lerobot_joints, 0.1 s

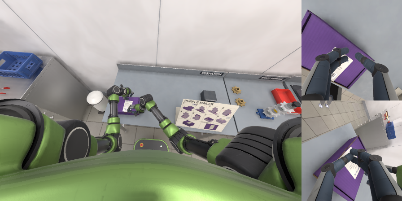R joints -40 8 82 24 -90 -33, 393 208 141, 2 83 -55, 41 50 77, 0, tips 0 -4 144, 12 4 146, -12 4 146. L joints 11 0 96 40 -72 105, 533 239 128, 18 1 -98, 55 -83 9, 15, tips 0 16 146, 12 -15 146, -12 -15 147. Torso joints 777. Base. Camera 96 5 962, 44 3 -90, 7 -100 0
{"right_j1.pos": -39.7, "right_j2.pos": 8.3, "right_j3.pos": 82.5, "right_j4.pos": 23.6, "right_j5.pos": -89.7, "right_j6.pos": -32.9, "right_grip.pos": 0, "right_thumb_x.pos": 0.0, "right_thumb_y.pos": -4.1, "right_thumb_z.pos": 144.4, "right_index_x.pos": 11.5, "right_index_y.pos": 4.2, "right_index_z.pos": 145.8, "right_middle_x.pos": -11.5, "right_middle_y.pos": 4.1, "right_middle_z.pos": 146.2, "left_j1.pos": 11.3, "left_j2.pos": -0.4, "left_j3.pos": 96.5, "left_j4.pos": 40.1, "left_j5.pos": -72.4, "left_j6.pos": 105.2, "left_grip.pos": 12, "left_thumb_x.pos": 0.0, "left_thumb_y.pos": 16.4, "left_thumb_z.pos": 145.8, "left_index_x.pos": 11.5, "left_index_y.pos": -14.9, "left_index_z.pos": 146.4, "left_middle_x.pos": -11.5, "left_middle_y.pos": -15.5, "left_middle_z.pos": 146.9, "t1.pos": 776.8, "forward.pos": 0.0, "left.pos": 0.0, "turn_left.pos": 0.0}

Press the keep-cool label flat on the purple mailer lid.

{"right_j1.pos": -42.3, "right_j2.pos": 9.5, "right_j3.pos": 83.5, "right_j4.pos": 13.3, "right_j5.pos": -91.5, "right_j6.pos": -37.8, "right_grip.pos": 0, "right_thumb_x.pos": 0.0, "right_thumb_y.pos": -3.1, "right_thumb_z.pos": 144.4, "right_index_x.pos": 11.5, "right_index_y.pos": 3.2, "right_index_z.pos": 145.8, "right_middle_x.pos": -11.5, "right_middle_y.pos": 2.1, "right_middle_z.pos": 146.2, "left_j1.pos": 11.2, "left_j2.pos": -0.4, "left_j3.pos": 96.5, "left_j4.pos": 40.1, "left_j5.pos": -72.3, "left_j6.pos": 105.2, "left_grip.pos": 11, "left_thumb_x.pos": 0.0, "left_thumb_y.pos": 16.1, "left_thumb_z.pos": 145.7, "left_index_x.pos": 11.5, "left_index_y.pos": -14.7, "left_index_z.pos": 146.3, "left_middle_x.pos": -11.5, "left_middle_y.pos": -15.7, "left_middle_z.pos": 146.7, "t1.pos": 776.8, "forward.pos": 0.0, "left.pos": 0.1, "turn_left.pos": 0.0}
